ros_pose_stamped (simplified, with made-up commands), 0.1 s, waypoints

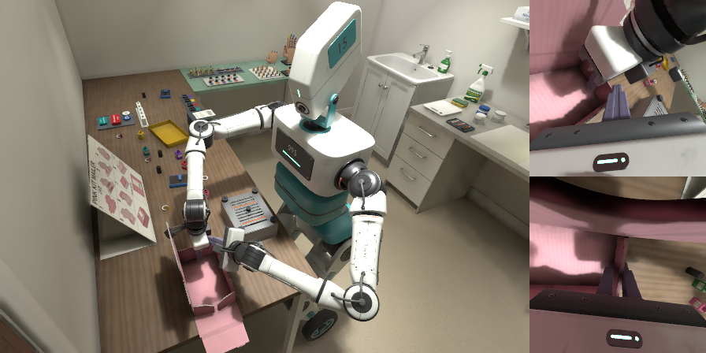R 487 -37 21, -1 -15 -99, -12 -98 15, 16. L 441 -21 86, 17 -85 -51, -45 -52 72, 0. Base. Camera 675 640 953, -43 -64 -64, -85 52 5
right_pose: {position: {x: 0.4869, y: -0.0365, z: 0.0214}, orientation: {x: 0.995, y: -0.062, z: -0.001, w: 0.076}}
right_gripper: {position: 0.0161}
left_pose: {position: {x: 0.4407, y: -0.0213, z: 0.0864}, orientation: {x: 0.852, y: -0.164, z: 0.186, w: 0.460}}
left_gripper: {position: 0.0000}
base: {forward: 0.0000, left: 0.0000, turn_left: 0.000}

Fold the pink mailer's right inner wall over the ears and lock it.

right_pose: {position: {x: 0.4831, y: -0.0393, z: 0.0072}, orientation: {x: 0.994, y: -0.061, z: -0.006, w: 0.095}}
right_gripper: {position: 0.0077}
left_pose: {position: {x: 0.4425, y: -0.0139, z: 0.0533}, orientation: {x: 0.853, y: -0.163, z: 0.186, w: 0.460}}
base: {forward: -0.0001, left: -0.0002, turn_left: -0.001}
